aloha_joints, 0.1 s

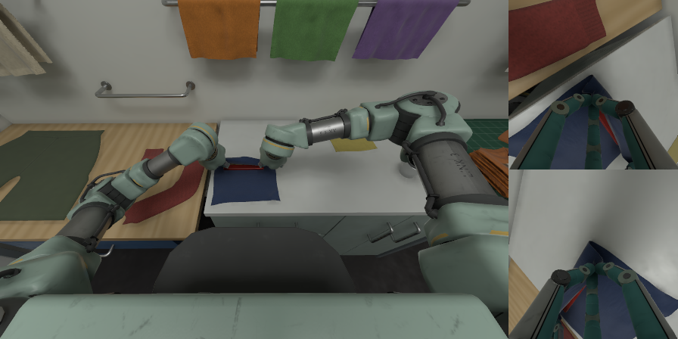R joints 91 23 -106 115 -153 93 70, 524 -62 480, 48 0 -88, -88 -2 -48, 0, tips 0 -6 147, 8 7 148, -6 1 143. L joints 52 30 -56 118 85 -131 -66, 527 137 471, 47 0 -88, 88 4 47, 1, tips 0 5 147, 6 -7 147, -11 -5 147. Torso joints 343. Base. Head 0 52. Camera 102 0 969, 62 0 -79, 0 -100 0
[0.910, 0.516, -0.976, 2.065, 1.488, -2.293, -1.152, 0.01, 0.000, 0.005, 0.147, 0.006, -0.007, 0.147, -0.011, -0.005, 0.147, 1.587, 0.400, -1.850, 1.999, -2.673, 1.630, 1.218, 0.00, 0.000, -0.006, 0.147, 0.008, 0.007, 0.148, -0.006, 0.001, 0.143, 0.343, 0.000, 0.000, 0.000, -0.002, 0.902]

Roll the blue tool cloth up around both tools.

[0.834, 0.534, -0.989, 2.152, 1.307, -2.246, -1.167, 0.09, 0.000, -0.013, 0.137, -0.016, 0.009, 0.131, 0.011, 0.006, 0.132, 1.578, 0.381, -1.923, 2.081, -2.857, 1.680, 1.339, 0.06, 0.000, 0.012, 0.137, -0.015, -0.009, 0.131, 0.007, -0.004, 0.134, 0.342, 0.000, 0.000, 0.000, -0.003, 0.902]
